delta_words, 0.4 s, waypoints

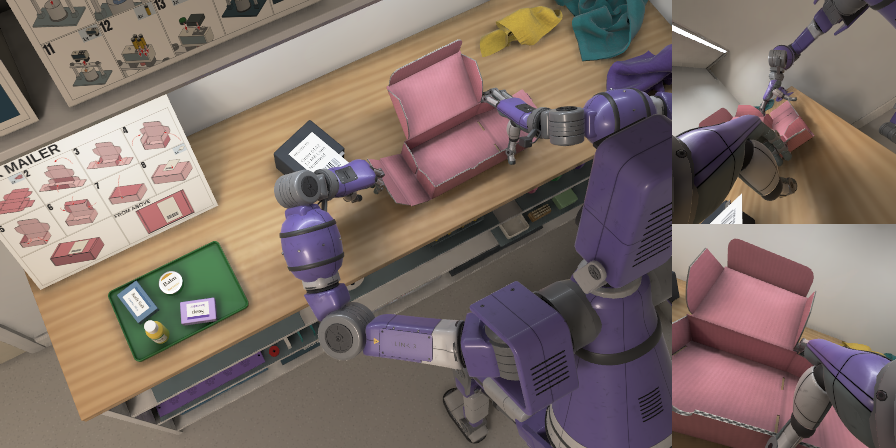R 377 1324 742, -25 97 -4, -36 -5 93, 96, tips 15 -37 106, 21 130 107, 4 130 108, -13 130 104. L 79 1294 577, 25 96 14, -83 28 -48, 26, tips 15 -26 125, 24 -67 125, 6 -67 125, -10 -40 66. Base. Camera 1367, 1 93 36, 100 -1 0

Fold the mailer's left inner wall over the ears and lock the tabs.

R down 6 away 2 tipaway 0t500502502i500496502m500500500r500499500 L right 43 up 25 away 27 tipaway 3 tipright 5 open 1t500500500i500500500m500499500r500500500 B500500500
